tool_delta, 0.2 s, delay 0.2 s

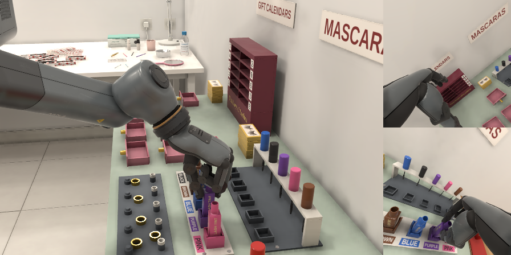R 32 377 596, 1 100 1, 98 -1 -18, 6, tips 16 29 123, 25 59 125, 6 45 64, -14 43 56. L -25 56 1043, 0 100 0, -99 0 -12, 96, tips 17 13 122, 29 -106 123, 6 -107 125, -18 -107 121. Base. Camera 448, 0 39 92, 100 0 0

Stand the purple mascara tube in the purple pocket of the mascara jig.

R500500507500500500494t502510497i499490497m500500500r500500500 L500500500500500500500 B500500500
